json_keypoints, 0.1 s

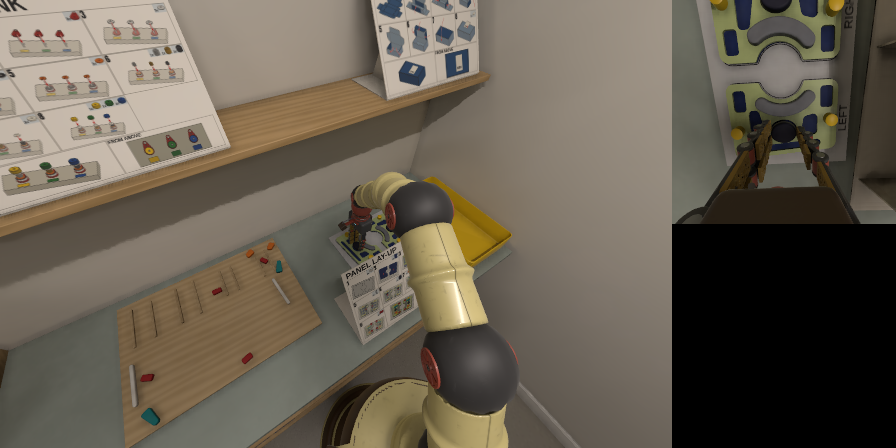R 662 234 50, 0 0 -100, -72 -69 0, 40. Base. Camera 55 210 904, 63 12 -77, 19 -98 0
{"arm": {"points": [661.1, 233.8, 170.3, 683.1, 254.6, 50.4, 639.9, 213.4, 50.2]}, "base": [0.0, 0.0, 0.000]}

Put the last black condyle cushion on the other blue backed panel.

{"arm": {"points": [661.0, 233.5, 162.7, 681.0, 252.3, 42.8, 642.1, 215.1, 42.6]}, "base": [0.1, -0.1, 0.000]}
